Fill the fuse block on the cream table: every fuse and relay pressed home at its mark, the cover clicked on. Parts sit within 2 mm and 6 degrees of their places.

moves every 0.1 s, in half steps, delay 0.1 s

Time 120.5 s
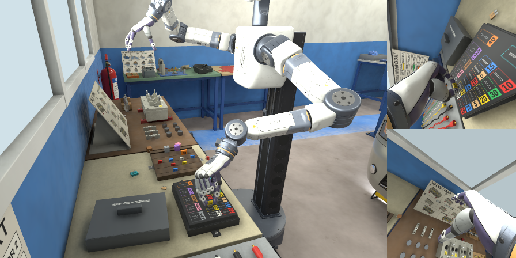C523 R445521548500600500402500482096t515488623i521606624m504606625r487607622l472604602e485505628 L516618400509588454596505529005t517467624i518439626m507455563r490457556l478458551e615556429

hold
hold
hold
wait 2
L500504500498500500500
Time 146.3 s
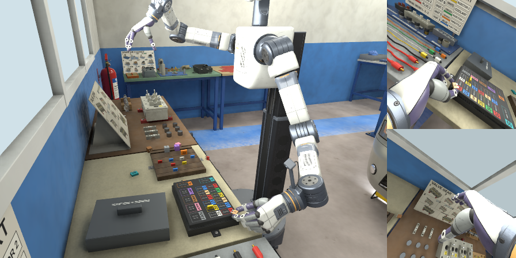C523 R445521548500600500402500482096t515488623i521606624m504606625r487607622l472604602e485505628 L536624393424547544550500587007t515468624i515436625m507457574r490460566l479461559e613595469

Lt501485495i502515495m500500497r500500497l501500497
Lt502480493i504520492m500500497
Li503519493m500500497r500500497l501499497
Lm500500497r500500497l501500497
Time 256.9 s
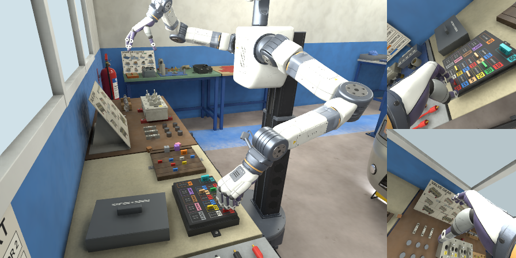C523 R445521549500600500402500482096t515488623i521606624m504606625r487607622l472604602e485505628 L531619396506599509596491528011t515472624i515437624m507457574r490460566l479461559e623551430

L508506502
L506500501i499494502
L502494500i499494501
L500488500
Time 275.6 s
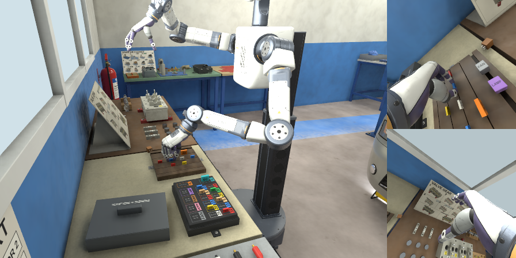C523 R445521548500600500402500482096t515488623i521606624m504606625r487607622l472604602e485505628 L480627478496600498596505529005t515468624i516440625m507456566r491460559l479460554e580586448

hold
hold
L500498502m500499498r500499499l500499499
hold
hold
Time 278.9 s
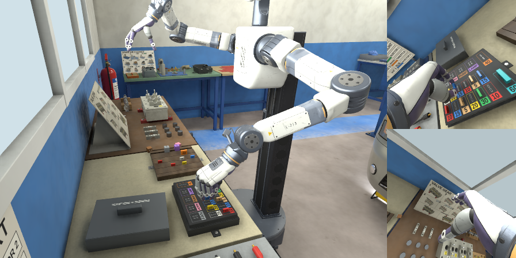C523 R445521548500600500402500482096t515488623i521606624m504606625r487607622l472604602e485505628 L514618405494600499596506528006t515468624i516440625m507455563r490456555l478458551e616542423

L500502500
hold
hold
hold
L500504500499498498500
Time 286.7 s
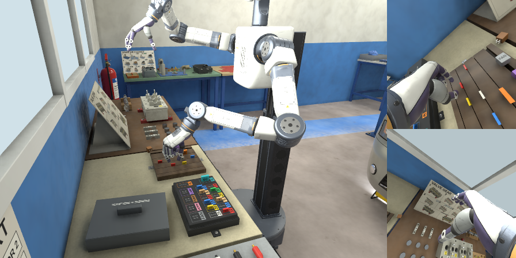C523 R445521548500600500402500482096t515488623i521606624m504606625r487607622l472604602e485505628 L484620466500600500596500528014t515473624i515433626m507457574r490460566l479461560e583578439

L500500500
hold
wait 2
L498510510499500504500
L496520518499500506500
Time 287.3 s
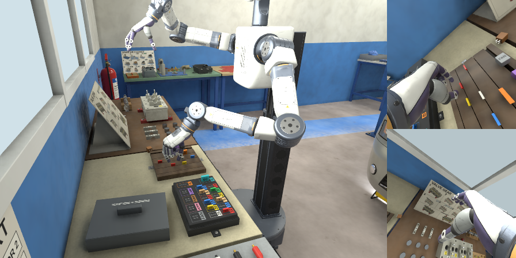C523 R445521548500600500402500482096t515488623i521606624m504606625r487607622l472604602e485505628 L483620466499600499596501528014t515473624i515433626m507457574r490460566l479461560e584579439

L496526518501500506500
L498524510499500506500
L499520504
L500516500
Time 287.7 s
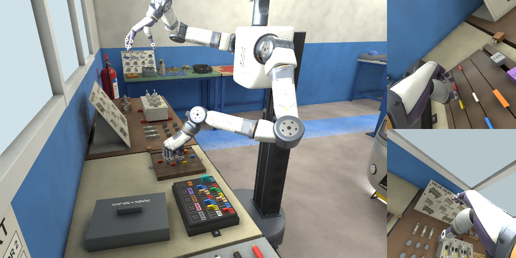C523 R445521548500600500402500482096t515488623i521606624m504606625r487607622l472604602e485505628 L483625469495600499596505528014t515473624i515433626m507457574r490460566l479461560e585582442

L500510500
L500504500
hold
Lt500496500i500506500
hold
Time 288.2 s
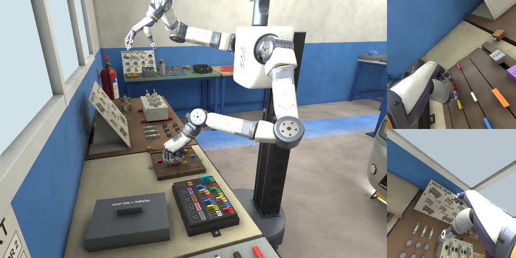C523 R445521548500600500402500482096t515488623i521606624m504606625r487607622l472604602e485505628 L483627469495600499596505528012t515473624i515434626m507457574r490460566l479461560e585582443

Li500506500
Lt501496500i501506500
Lt501498500i501504499
Lt501492498i501509497m500500498r500499498l500499498
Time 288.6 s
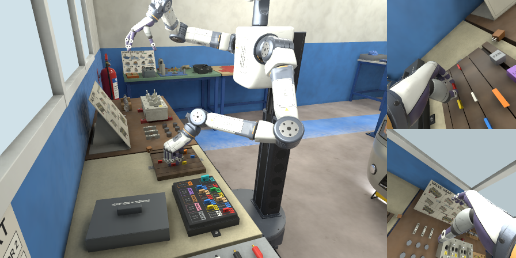C523 R445521548500600500402500482096t515488623i521606624m504606625r487607622l472604602e485505628 L483626469495600499596505528007t515470625i516439626m507457574r490460566l479461560e585582443

Lt501486495i502514494m500500497r500500497l501500497
Lt501484495i502514495m500500497r500500497l501500497
Lt502483495i503515495m500500497r500500497l501500497
Lm500500497r500500497
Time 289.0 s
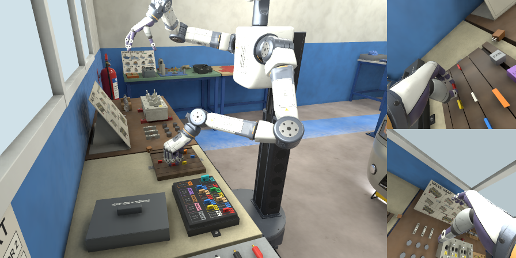C523 R445521548500600500402500482096t515488623i521606624m504606625r487607622l472604602e485505628 L483627469495600499596505528006t515469624i516440625m507456571r490460562l479461556e585582443

Lm500500497r500500497l500500498
Lt502485495i502516494m500500497r500499497l500500498
hold
Lm500500497r500499498l500499498
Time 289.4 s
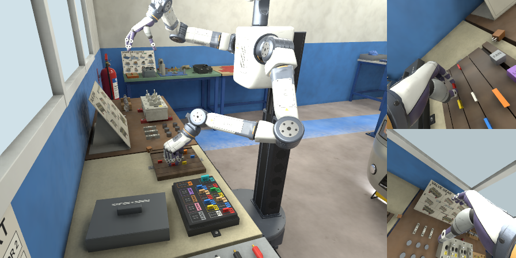C523 R445521548500600500402500482096t515488623i521606624m504606625r487607622l472604602e485505628 L483627469495600499596505528006t515469624i516440626m507456567r490460559l479461554e585582443

L500492500
L500478500m500500497r500499498l500499498
L500458498
L505444495
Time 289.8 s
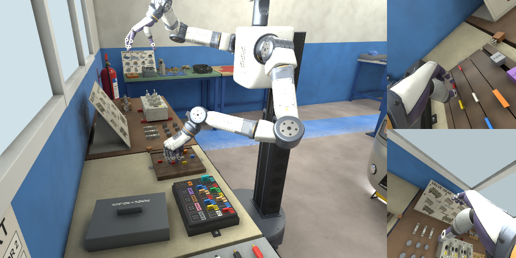C523 R445521548500600500402500482096t515488623i521606624m504606625r487607622l472604602e485505628 L483622469495600499596505528006t515469624i516440626m507456564r490459557l478459552e585581441

L520440478m500499499r499499499l500499499
L540450454
L560468430502500500500e568422440
L575486411502498500500e588398435
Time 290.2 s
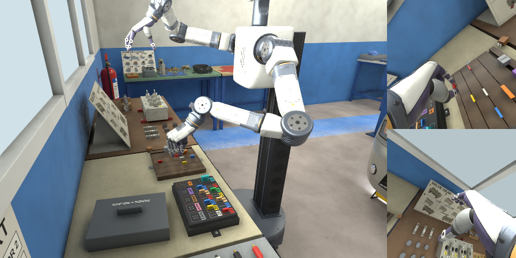C523 R445521548500600500402500482096t515488623i521606624m504606625r487607622l472604602e485505628 L490612460495600499596505528006t515469624i516440626m507455563r490458556l478458551e592571433

L575496411
L563500427
L552498438e544390463
L548500444e541408477
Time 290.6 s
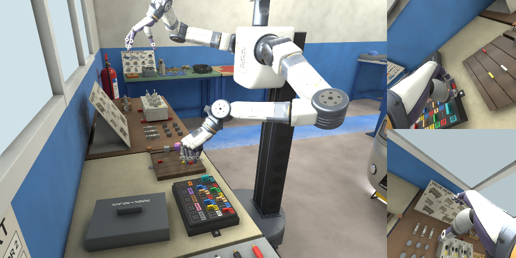C523 R445520548500600500402500482096t515488623i521606624m504606625r487607622l472604602e485505628 L504612444495600499596505529006t515469624i516440626m507455563r490458556l478458551e606549423

L548500446e553454500
L550502446e565498522
L550506444e566506526
L543512449
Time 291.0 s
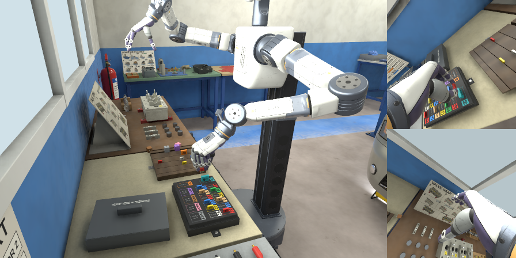C523 R445520548500600500402500482096t515488623i521606624m504606625r487607622l472604602e485505628 L513612433495600499596505529006t515469624i516440626m507455563r490458556l478458551e618543425

L532522462
L518528476
L509526490t503485495r500499500
L503520497
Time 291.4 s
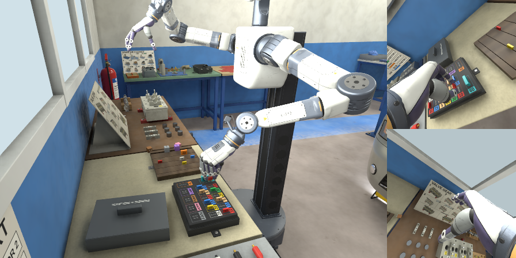C523 R445521548500600500402500482096t515488623i521606624m504606625r487607622l472604602e485505628 L518617427495600499596505529006t515469624i516440626m507455563r490458556l478458551e622544427

L500512500
hold
L500502500
hold
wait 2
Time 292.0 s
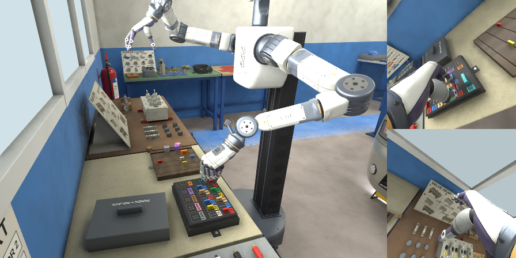C523 R445521548500600500402500482096t515488623i521606624m504606625r487607622l472604602e485505628 L518618427495600499596505529006t516469624i516440626m507455563r490457556l478458551e622545427

hold
L500504500496500499500
L500506500495500497500
L500508500495500497500
L498506500
hold
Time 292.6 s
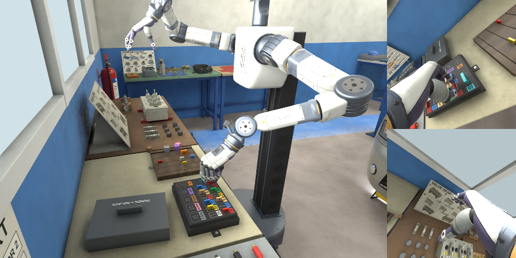C523 R445521548500600500402500482096t515488623i521606624m504606625r487607622l472604602e485505628 L518620427497600496596504529006t516469624i516440626m507455563r490457556l478458551e621546427

hold
hold
L502504500500500502500t503474490i504525488r500500501l501500501
L504506501t505461481i507537478m500500501
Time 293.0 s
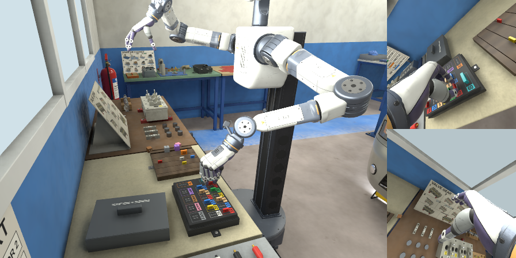C523 R445521548500600500402500482096t515488623i521606624m504606625r487607622l472604602e485505628 L518620427497600496596504529006t516469624i516440625m507455563r490457556l478458551e621546427

L502506500500500498500t506459478i508539476
L499506498504500493500m499500500r500500499
L497506497504500493500m500500499l500500499
L500506500500500498500
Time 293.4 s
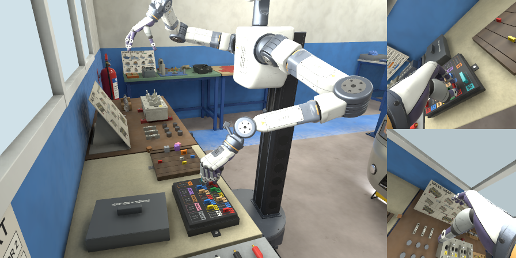C523 R445520548500600500402500482096t515488623i521606624m504606625r487607622l472604602e485505628 L518620427499600497596502529005t516468624i516441625m506455564r490457557l478458552e619545426

L507506504495500513500
L516508504492498527500
L514508501495498521500
L508508502499500506500t505462480i509541475
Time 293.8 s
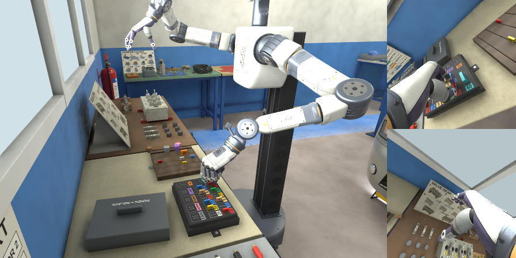C523 R445521548500600500402500482096t515488623i521606624m504606625r487607622l472604602e485505628 L519621427488599493595514529004t516465623i516439625m507455563r490457556l478458551e628552433

L494508499503500486500t505465482i510544474r500499500
L487508495508500473500
L489508493508500477500
L497508495502500490500
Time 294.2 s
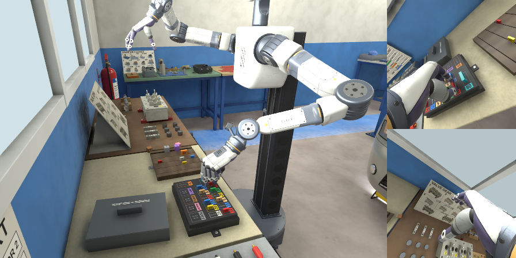C523 R445520548500600500402500482096t515488623i521606624m504606625r487607622l472604602e485505628 L518621427497600496596504529003t515465623i515438626m507455563r490457556l478458551e620546427

L508508502497500512500
L514510503492500527500
L514510501493498521500
L508510500499500506500
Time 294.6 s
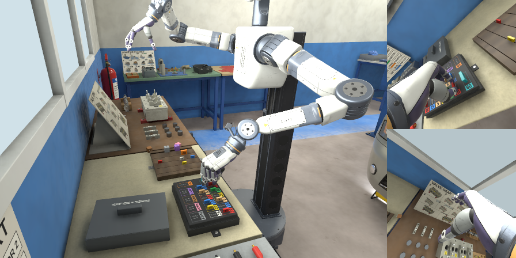C523 R445521548500600500402500482096t515488623i521606624m504606625r487607622l472604602e485505628 L519621427488599493595514528003t515464623i515438626m507455563r490457556l478458551e628553433

L496510499505500487500e470472470
L489510495508500473500
L491508494506500477500
L499510496502500492500
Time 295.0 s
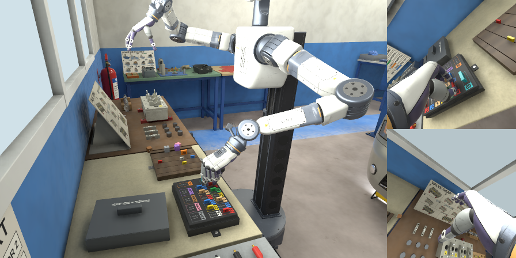C523 R445520549500600500402500482096t515488623i521606624m504606625r487607622l472604602e485505628 L518621427497600496596504529003t515465623i515438626m507455563r490457556l478458551e620545426

L508510502497498514500
L514510503494498525500
L514512503495500519500
L506510499t505466482i510545472
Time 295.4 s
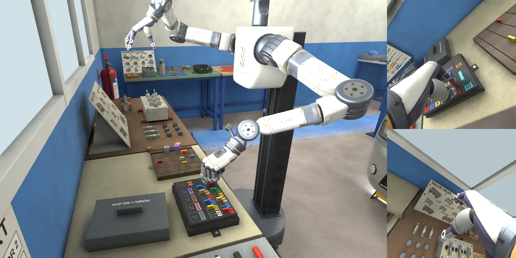C523 R445521548500600500402500482096t515488623i521606624m504606625r487607622l472604602e485505628 L519622427487599494595514529003t515464623i515437626m507455563r490457556l478458551e628552433

L497510497503500486500
L491510496506500475500
L491510496505500479500
hold
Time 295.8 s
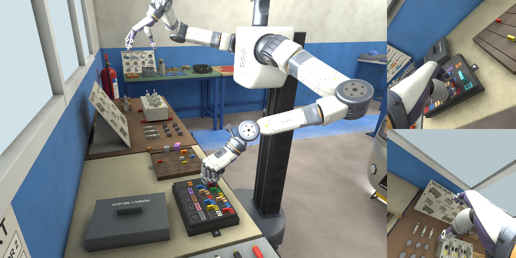C523 R445520548500600500402500482096t515488623i521606624m504606625r487607622l472604602e485505628 L518622427496600495596505528003t515465623i515438625m507455563r490457556l478458551e621546427

L504510499499500506500i509543475
L508508500497500514500
L506504499i509543474
L500500500500500498500i510545473
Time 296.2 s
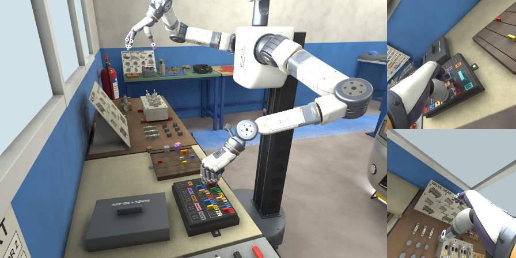C523 R445520548500600500402500482096t515488623i521606624m504606625r487607622l472604602e485505628 L519622427492600495595509529003t515464623i515437626m507455563r490457556l478458551e624549430

L498500500
hold
hold
Lt503473488i507536482
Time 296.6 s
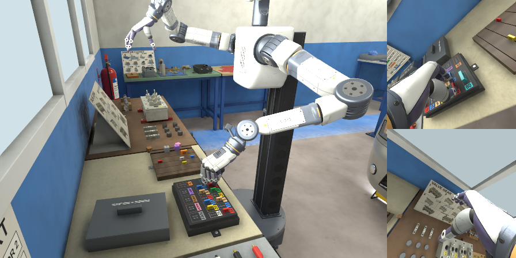C523 R445521548500600500402500482096t515488623i521606624m504606625r487607622l472604602e485505628 L519622427493600495596508529003t515464623i515438626m507455563r490457556l478458551e623548429

Lt501491497i502513496
Lt500501500i500499500
Lt500502500i499496500
L500500500t500503500i500496500
hold
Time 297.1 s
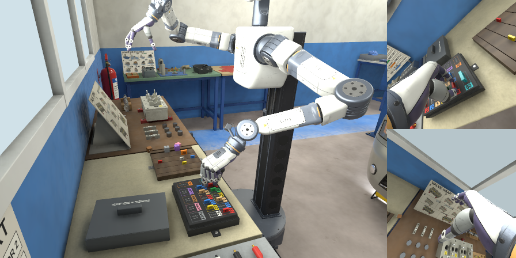C523 R445520548500600500402500482096t515488623i521606624m504606625r487607622l472604602e485505628 L519622427493600495596508529007t515467623i515435626m507455563r490457556l478458551e623548429

Lt500503500
hold
L500496500
L500480500
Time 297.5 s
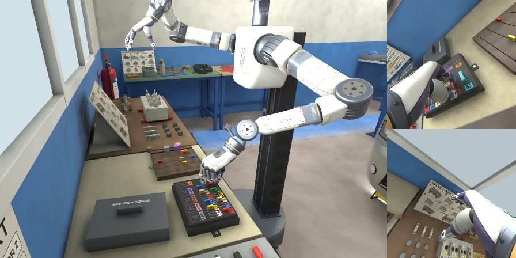C523 R445521548500600500402500482096t515488623i521606624m504606625r487607622l472604602e485505628 L518621427493600495596508529011t515470623i515433626m507455563r490457556l478458551e623548429

L499462506t501502501m500501504r500501502l500501501
L486456523m500501506r500502506l501502505e492482490
L474460547502500499500t500502501m500500506r500501504l500501504
L458474572503500497500m500500504r500502506l500501503
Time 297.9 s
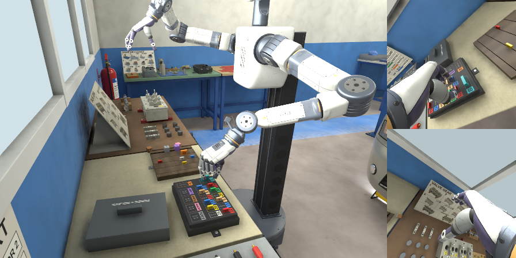C523 R445520548500600500402500482096t515488623i521606624m504606625r487607622l472604602e485505628 L516614432494600496596507529013t515472624i515433626m507456568r490458560l478460555e622545427

L448490586503498495500r500501505l500500502e423508471
L448498586t500501500m499500502r500502503e422528481
L455498578503498497500m499500502r500500502l501500502e441562506
L457502576m500500502
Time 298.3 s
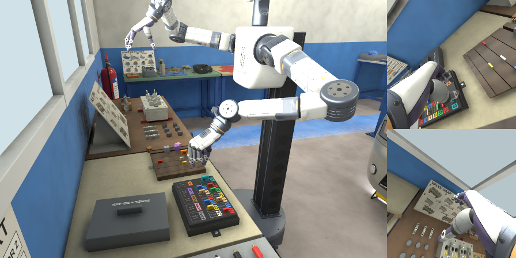C523 R445521548500600500402500482096t515488623i521606624m504606625r487607622l472604602e485505628 L506612449497600497595504530014t515473624i515433626m506456571r490460565l478460557e607552425

L457506576503500497500m500500502l500500502
L460516573503500497500m500500502l500500502
L465524561m500500502
L472528547502500499500
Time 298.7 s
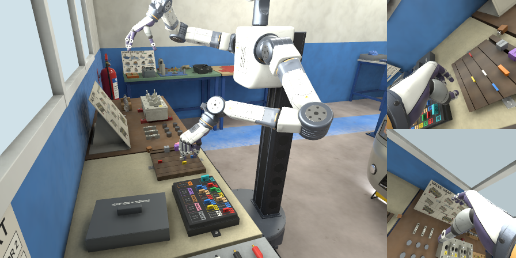C523 R445521548500600500402500482096t515488623i521606624m504606625r487607622l472604602e485505628 L498615464499600499595502531014t515473624i515433626m506457573r490460566l478460559e597570433

L481528535
L489522522
L493514511
L497506505
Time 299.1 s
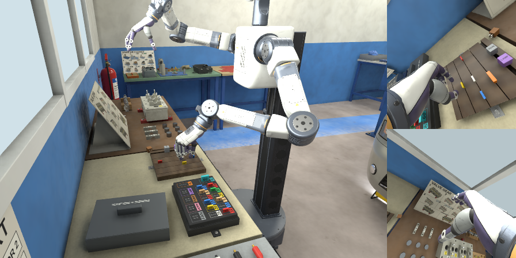C523 R445520548500600500402500482096t515488623i521606624m504606625r487607622l472604602e485505628 L496620469499600499595501531014t515473624i515433626m506457574r490460566l478460559e593576437

L500502502
hold
hold
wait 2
L496510509500502502500
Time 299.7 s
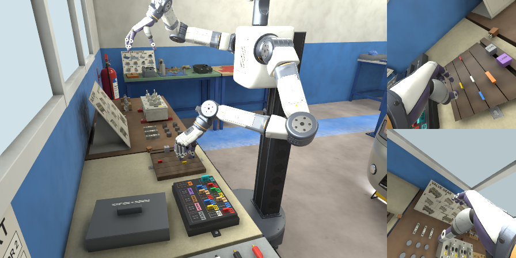C523 R445521548500600500402500482096t515488623i521606624m504606625r487607622l472604602e485505628 L495620469499600500595501531014t515473624i515433626m506457574r490460566l478460559e593577438

L494520517499504506500
L494526517499504506500
L497524512499504504500
L499520504
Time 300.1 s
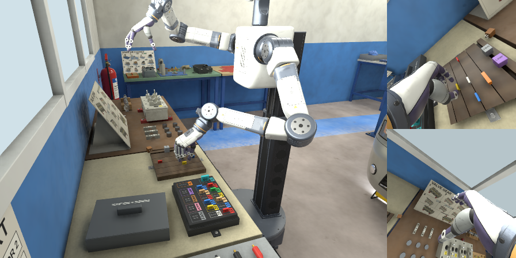C523 R445521548500600500402500482096t515488623i521606624m504606625r487607622l472604602e485505628 L494624472496600499596504528014t515473624i515433626m506457574r490460566l478460559e594579440

L500516500500500502500
hold
hold
L500500500
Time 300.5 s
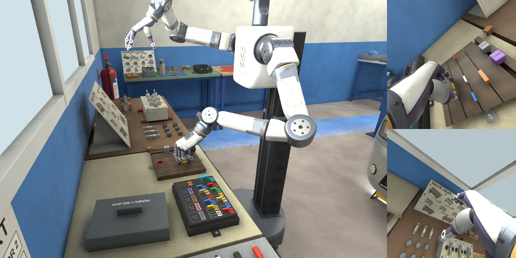C523 R445521548500600500402500482096t515488623i521606624m504606625r487607622l472604602e485505628 L494626472495600499596505528014t515473624i515433626m506457574r490460566l478460559e594580441

Lt500496501i500506500
hold
Lt500496500i500507500
Lt500493500i500507500
Lt500497499i500503499
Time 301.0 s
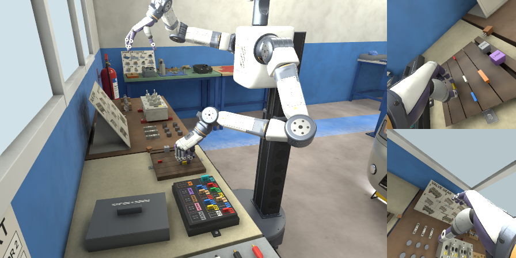C523 R445521548500600500402500482096t515488623i521606624m504606625r487607622l472604602e485505628 L494626472495600499596505528008t515470625i515438626m506457574r490460566l478460559e594580441

Lt500492498i501508497m500500499
Lt501486495i502513495m500500497r500500497l500500498
Lt502482494i503516494l501500497
Lm500500497r500500497
